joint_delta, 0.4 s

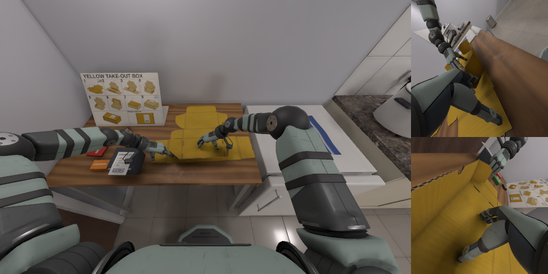R joints 105 -1 10 68 -33 -26 -63, 547 -15 12, -1 3 -100, 12 99 3, 81, tips 13 -12 103, 18 89 104, 4 89 104, -11 90 102. L joints 111 48 32 94 7 -35 -112, 474 215 29, 0 -11 -99, -14 98 -11, 60, tips 13 11 103, 13 -86 105, 5 -37 62, -9 -33 56. Torso joints 756. Base. Head 0 52. Camera 126 1 633, 62 0 -78, 0 -100 0

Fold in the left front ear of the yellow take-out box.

R487492498485512489506500t499502500i500500500m498503502r500500500 L438411565410506444593502t500500500i499495498m500500500r500500500 B500500500 E500499
